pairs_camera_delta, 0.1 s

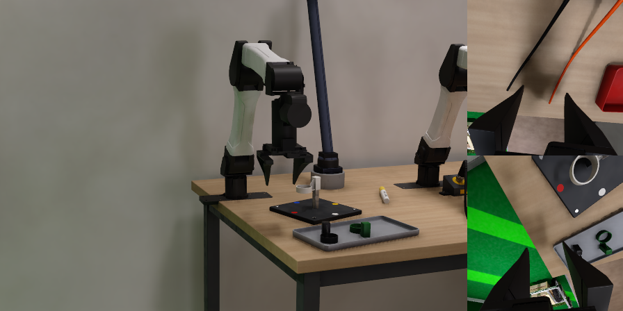R 111 59 1777, 2 99 17, 99 -4 15, 62. L 668 37 1913, -3 98 22, 97 -2 23, 75. Camera 509, 0 -98 -19

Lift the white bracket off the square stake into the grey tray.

R: position x=+20 y=-13 z=+27 rotation rx=-1.7 ry=+8.5 rz=+2.2 grip=-9
